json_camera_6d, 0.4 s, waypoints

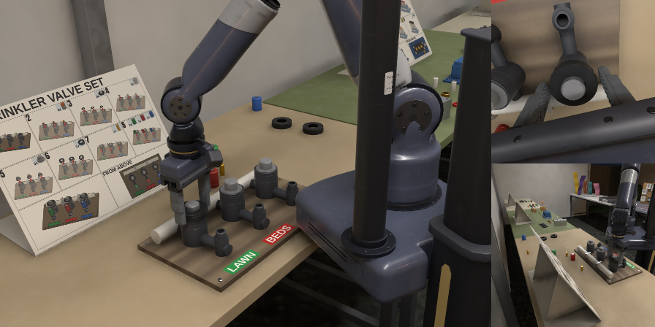R -102 88 1098, 4 90 44, -54 39 -74, 67. Base. Camera 646, -5 -89 -44
{"arm": {"position": [-0.102, 0.088, 1.098], "rotation": [0.840, 0.207, -0.502, -0.541, 0.393, -0.743], "gripper": 0.067}, "base": [0.000, 0.000, 0.000]}

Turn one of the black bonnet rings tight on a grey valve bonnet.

{"arm": {"position": [-0.103, 0.088, 1.098], "rotation": [0.946, -0.179, 0.270, 0.321, 0.409, -0.854], "gripper": 0.067}, "base": [0.000, 0.000, 0.000]}
